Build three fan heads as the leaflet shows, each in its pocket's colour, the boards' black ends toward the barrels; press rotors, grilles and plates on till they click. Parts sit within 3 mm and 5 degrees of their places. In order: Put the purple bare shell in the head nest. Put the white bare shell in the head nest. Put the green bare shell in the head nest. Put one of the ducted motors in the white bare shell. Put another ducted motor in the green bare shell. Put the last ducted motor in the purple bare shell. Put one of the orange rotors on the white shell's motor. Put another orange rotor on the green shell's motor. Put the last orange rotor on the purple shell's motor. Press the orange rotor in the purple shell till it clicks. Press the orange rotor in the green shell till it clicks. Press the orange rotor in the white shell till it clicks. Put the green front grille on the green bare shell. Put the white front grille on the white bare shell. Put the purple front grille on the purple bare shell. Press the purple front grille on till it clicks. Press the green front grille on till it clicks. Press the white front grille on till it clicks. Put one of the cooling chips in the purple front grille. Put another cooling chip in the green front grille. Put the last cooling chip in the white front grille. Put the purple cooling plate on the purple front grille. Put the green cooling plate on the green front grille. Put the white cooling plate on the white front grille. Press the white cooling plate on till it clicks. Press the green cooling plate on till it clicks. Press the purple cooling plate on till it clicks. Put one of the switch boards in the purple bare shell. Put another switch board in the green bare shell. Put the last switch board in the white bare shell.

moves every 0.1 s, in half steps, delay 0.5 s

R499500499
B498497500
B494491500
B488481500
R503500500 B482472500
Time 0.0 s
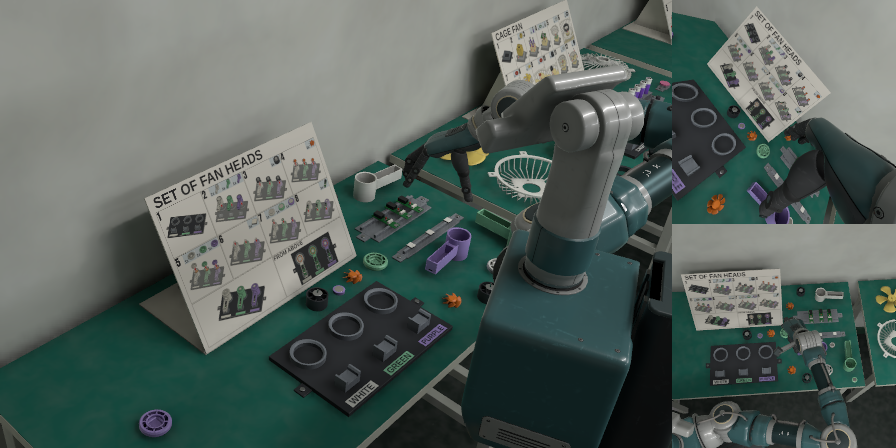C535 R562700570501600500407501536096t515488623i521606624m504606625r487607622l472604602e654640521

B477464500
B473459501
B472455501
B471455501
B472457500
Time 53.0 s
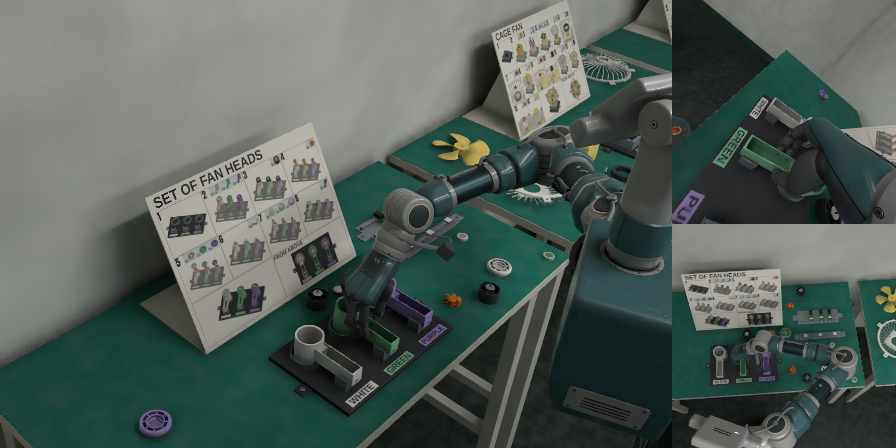C535 R532748524502600499434500425018t515529624i524563626m507563625r489543556l478542551e617685581

hold
hold
hold
hold
R503498497
hold
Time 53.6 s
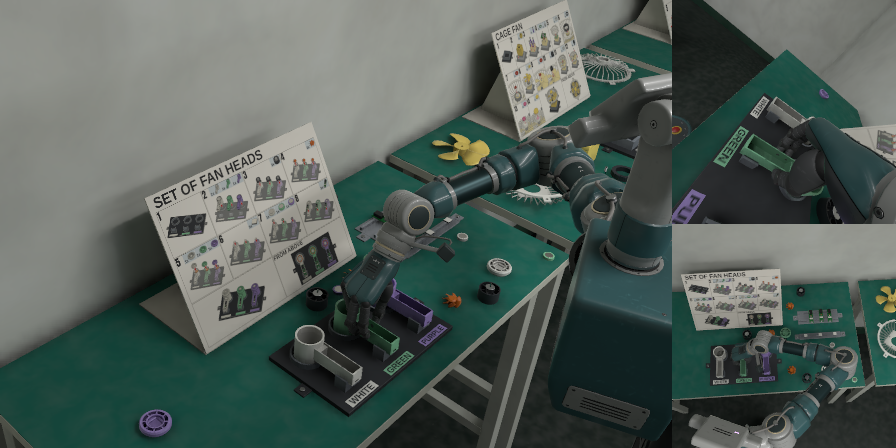C535 R532749525502600499434500425018t515529624i524563626m507563625r489543556l478542551e617685581

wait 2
R501492499
R501482499
R501474499
R500472497
R500476497
R500482497
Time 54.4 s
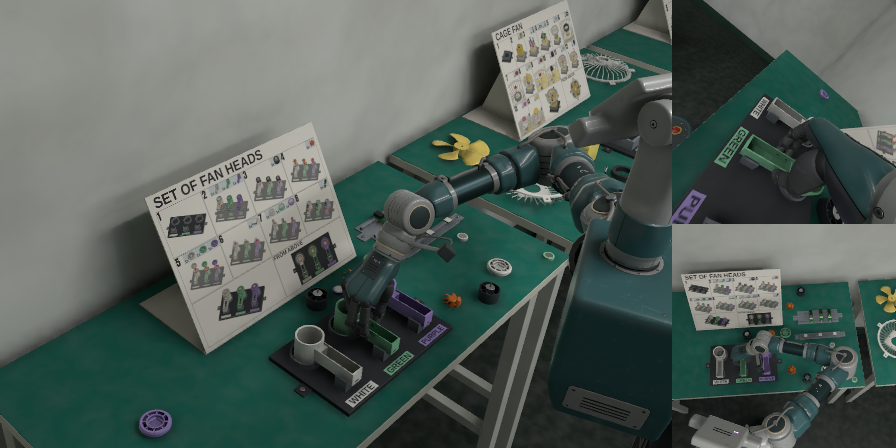C535 R533749524502600499434500425018t514529624i524563626m507563625r489543556l478542551e617685581

hold
hold
hold
R500508497
R500516497e497498500
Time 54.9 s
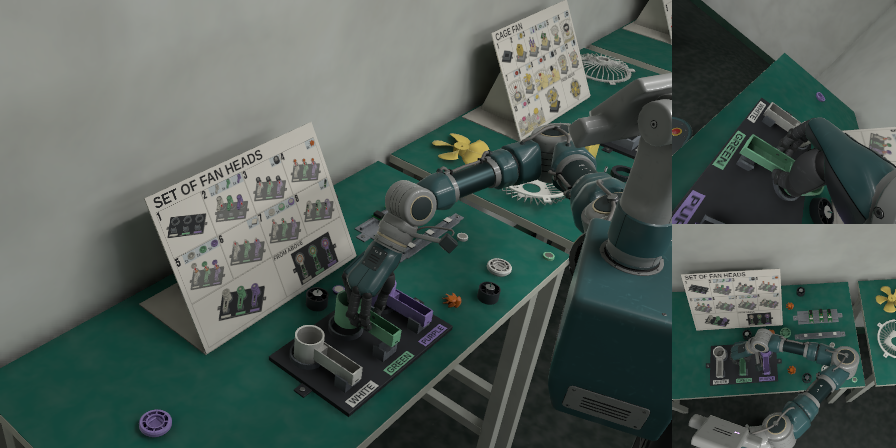C535 R532744524502600499433500425018t514529624i524563626m507563625r489543556l478542551e617683581

R500524497
R500524497
R503522497
R500514497
R500508497
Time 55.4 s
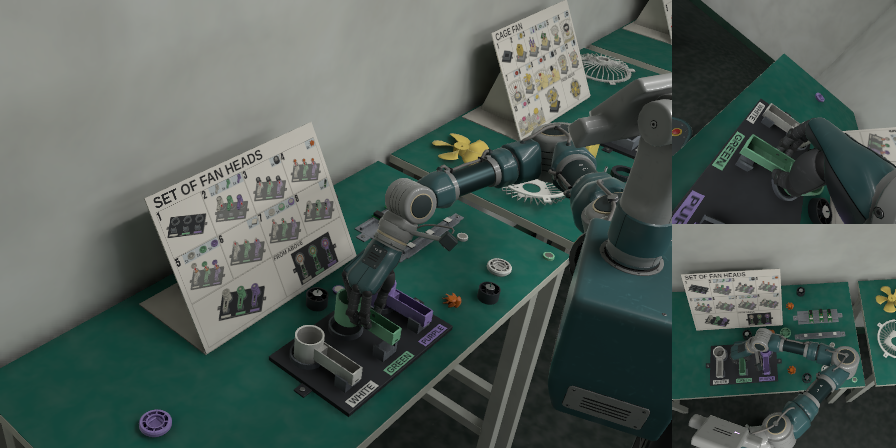C535 R532743524502600499433500425018t514529624i524563626m507563625r489543556l478542551e617683581

hold
hold
hold
Rt501509498i499494498m500496499
Rt499500500i500499500m500499500
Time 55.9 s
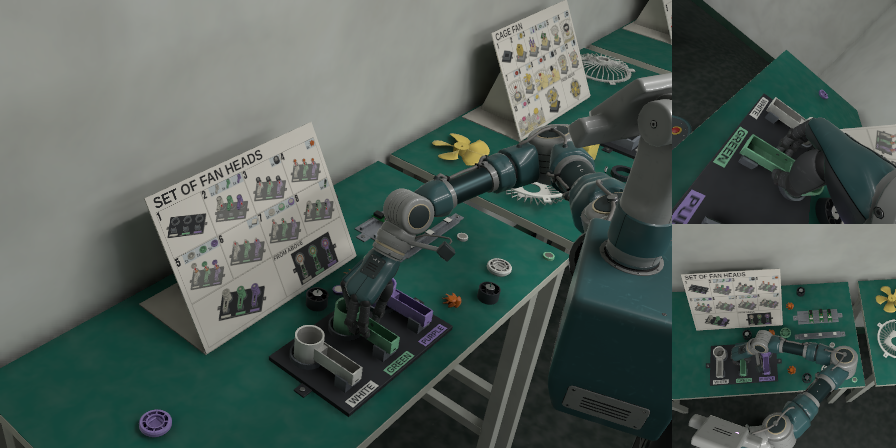C535 R532748525502600499433500425018t514529624i524563626m507563625r489543556l478542551e617684581

Rt500499500i500501500m500501500
Rt500499500i500502500m500502500
Rt500499500i500502500m500502500
Rt500498500i500503500m500503500
Rt501492500i500509500m500508500r500498503l500499503
Ri500510500m500509500r501497504
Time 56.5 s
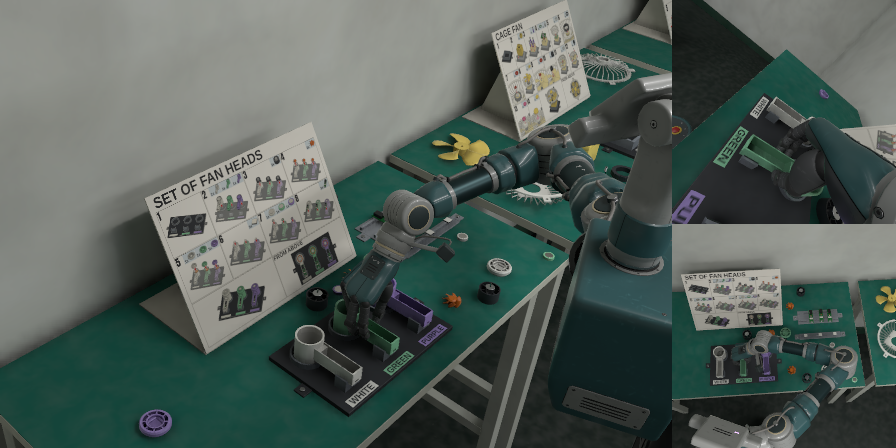C535 R532749524502600499434500425021t514527625i524563626m507564625r489543556l478542551e616684581

Rr500500505l501498506
Rr500500504l501499503
Rr500500502l500500503
Rr500500502l500500502
R501494499i500499500r500500502
R501488499r500500502
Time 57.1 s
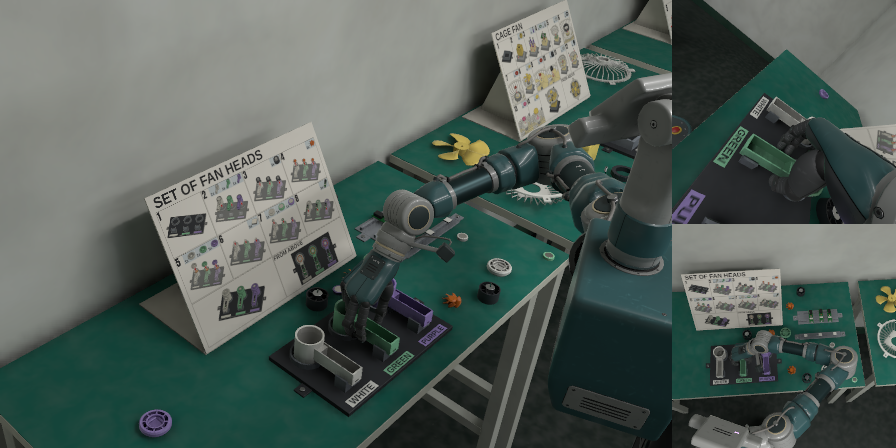C535 R532749525502600499434500425040t515519625i524574626m507574625r490540559l478541554e616684581

R500478497r500500502l501500501
R501468496
R501464496r500499501
R503470497r500499501l500499501
R501482499
hold
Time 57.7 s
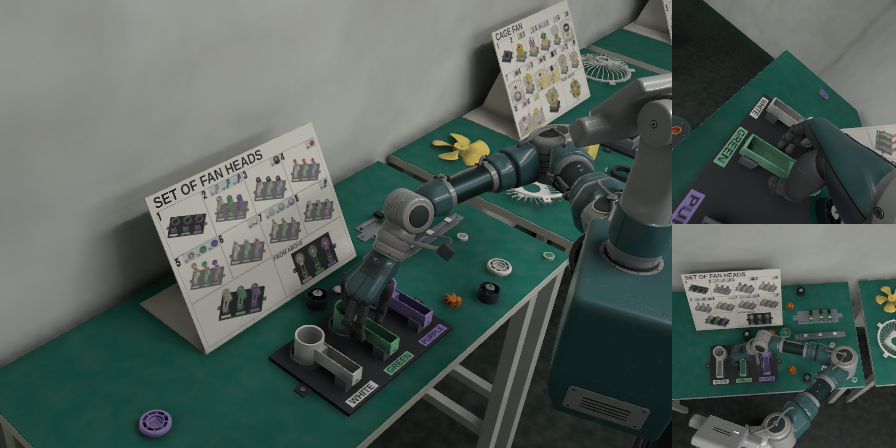C535 R532748525502600499434500425042t515518625i524575626m507575625r490541564l478540558e617684581

hold
hold
Rt500499500i500502500m500499500
Rt500493501i498509501m499490495
Rt500482501i496520501m498477480
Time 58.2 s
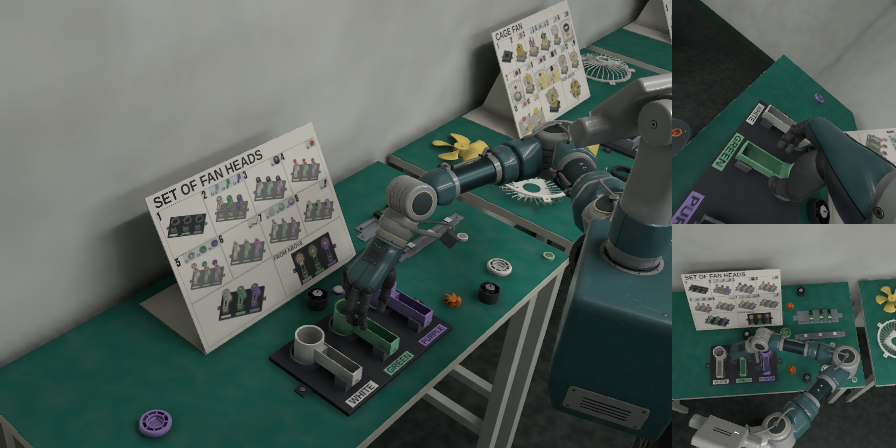C535 R532741525502600499433500425042t515518625i524575626m507575625r490540566l479539560e617682582

Rt500475499i493522499m499472461
Rt500478497i494519496m501481458
Ri495511497m501494474
Rm501499490
Rm500500497
hold
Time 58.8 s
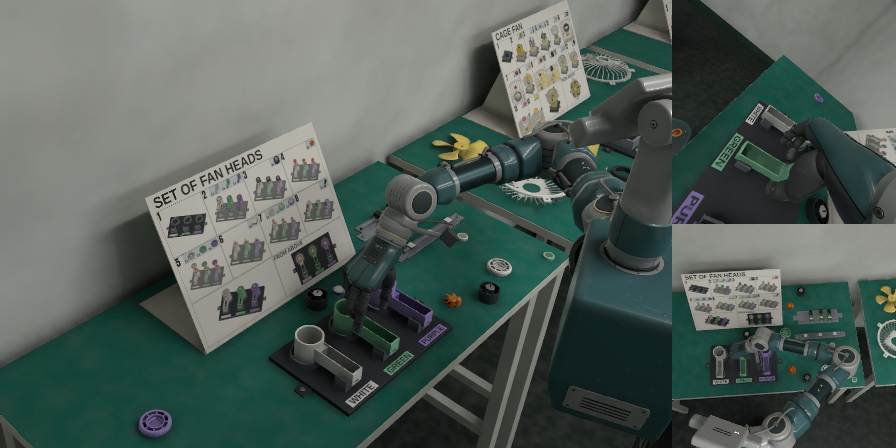C535 R532741525502600499433500425053t515505626i521591627m505556611r490540566l478539560e617682582

hold
Rm500500499
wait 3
R503492503500502500500t500506502i500493502
R507486510500504500500t500512502i500488502
R515482521500510500500t500515500i500484498
R525486534500516500500t500511498i500488495
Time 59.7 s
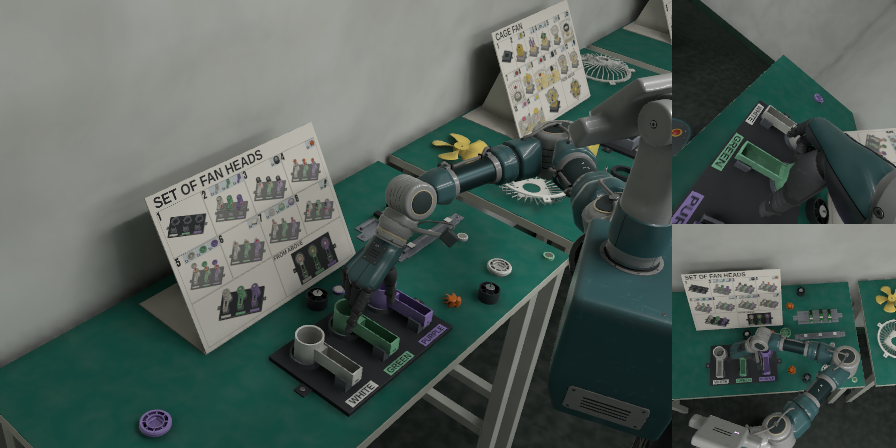C535 R532741525502600499433500425072t515488623i515606624m506544574r490540566l478539560e617682582

R539488548501524499500t500508493i500490487
R551492557503530500500t500509488i501489485
R565492563503534500500t501510485i502490489
R576496568501540501500t501510488i501490495
R585496568501544501500t501512494i501491499
R590500565501544499500t501510498i501495500
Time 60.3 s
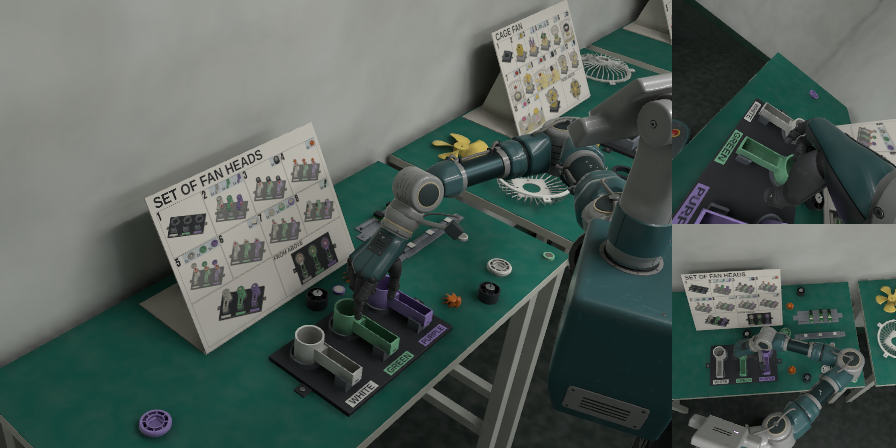C535 R534738528502600498430500429049t515502624i515589624m506544574r490540566l478539560e623679582

R594500561501544499500t500503500i500497500e612448443
R596504557503544500500e606450434
R600504550503544500500t500499500i500499500e596446427
R602508546503544500500e584444423
R599514537503542500500t501502499i501496499m500500499r500500499l500500499e572450423
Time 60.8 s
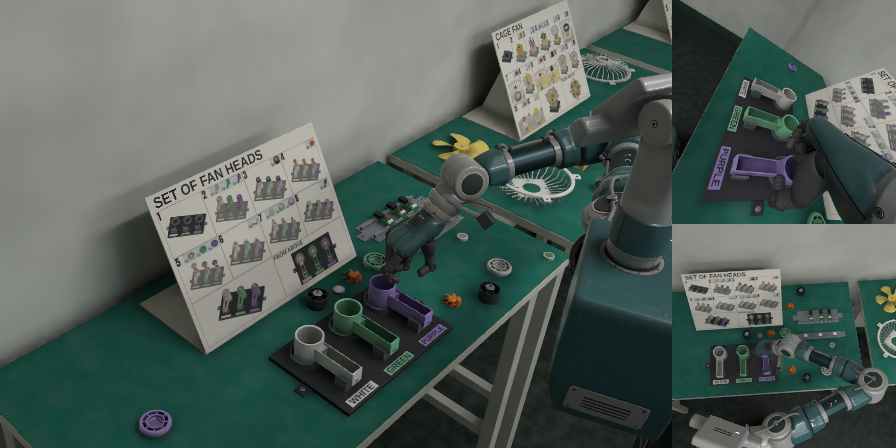C535 R552736546501600499410500456022t516520607i517570608m506544574r490540566l478539560e650669577

R590518529501536501500t500502500i500499500m500499500r500501500l501500500e557462430
R573524517500528500500t500502499i500498499e538474448
R555532510501522499500t500501500i499502500m500500501e526492466
R531532503501512499500e516506485
R513526499
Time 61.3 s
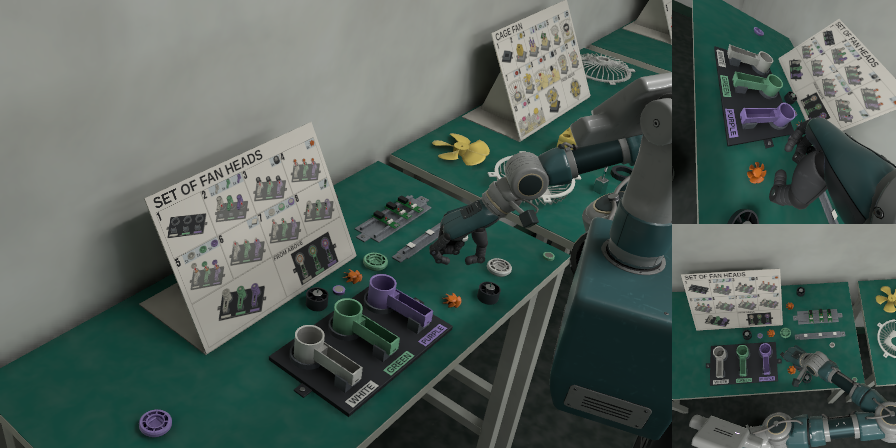C535 R575737559501600500400501490017t517523607i517568608m506544574r490540566l478539560e675654560

R503514497
hold
hold
R497500497
hold
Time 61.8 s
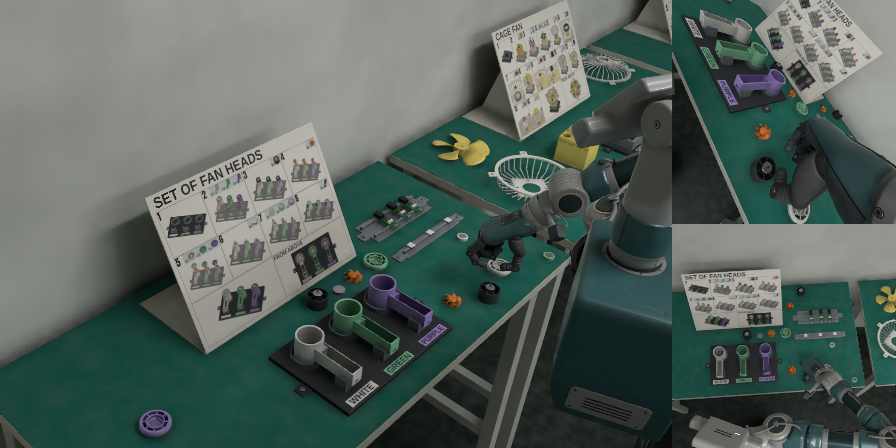C535 R595744565500600501402500518014t517526606i517567607m506543574r490541566l479539560e685650547

R497502497
R497508497499502499500
R496516496
R496524496
R497530497
R499532499
